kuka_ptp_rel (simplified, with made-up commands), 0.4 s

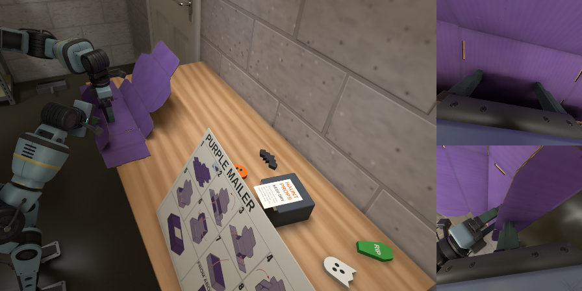R joints 37 9 -32 123 -153 77 -93, 447 5 49, 45 62 -64, -49 -43 -76, 0. L joints 88 24 -71 94 63 -97 63, 504 98 15, 1 0 -100, -2 -100 0, 110. Torso joints 397. Base. Camera 419 -890 677, 39 63 -67, 88 -48 6

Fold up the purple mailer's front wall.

R: PTP_REL {A1 -3.14, A2 9.13, A3 2.60, A4 9.33, A5 12.30, A6 4.59, A7 -4.89}
R: GRIP(0.3)
L: GRIP(110.0)
